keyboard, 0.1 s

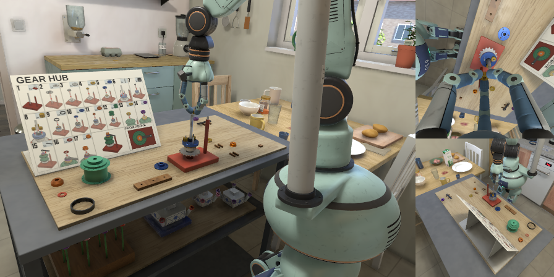R -19 258 840, -2 100 0, -55 -1 83, 9, tips 0 -13 146, 10 6 147, -12 6 146. Base. Camera 466, 3 39 92, 100 -8 0

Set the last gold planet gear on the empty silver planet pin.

> f5 x9
